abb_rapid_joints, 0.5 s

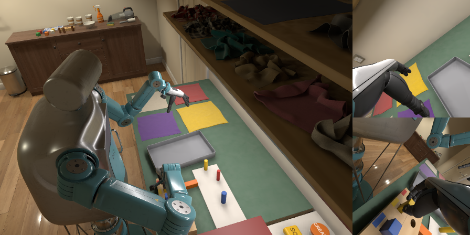R joints 75 31 -109 112 71 -34 -17, 305 -8 89, 2 2 -100, -16 99 2, 14, tips 16 32 125, 21 63 125, 4 60 126. L joints 23 26 8 123 19 -106 18, 460 360 243, 0 -1 -100, -97 -26 0, 96, tips 15 12 123, 21 -106 124, 4 -106 125. Torso joints 367. Base. Camera 265 -756 1033, 13 79 -60, 98 -20 -6
T_ROB_R: MoveAbsJ [74.8,30.7,-108.6,112.2,71.4,-34.2,-16.8], vmax, fine, tool0;
T_ROB_R: g_MoveTo 14.3;
T_ROB_R: Set_thumb [16.0,32.2,124.7];
T_ROB_R: Set_index [21.0,62.6,125.2];
T_ROB_R: Set_middle [4.1,60.4,125.5];
T_ROB_L: MoveAbsJ [22.8,25.6,7.6,123.2,18.6,-106.0,18.1], vmax, fine, tool0;
T_ROB_L: g_MoveTo 96.0;
T_ROB_L: Set_thumb [15.2,12.0,123.1];
T_ROB_L: Set_index [21.2,-105.7,124.2];
T_ROB_L: Set_middle [4.1,-106.2,125.3];
Set_torso [366.9];
Set_base [0.0,0.0,0.0];

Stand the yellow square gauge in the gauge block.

T_ROB_R: MoveAbsJ [73.0,30.0,-109.2,109.9,70.6,-32.8,-18.1], vmax, fine, tool0;
T_ROB_R: g_MoveTo 0.0;
T_ROB_R: Set_thumb [15.4,40.4,122.6];
T_ROB_R: Set_index [20.8,58.1,124.0];
T_ROB_R: Set_middle [4.5,57.3,124.5];
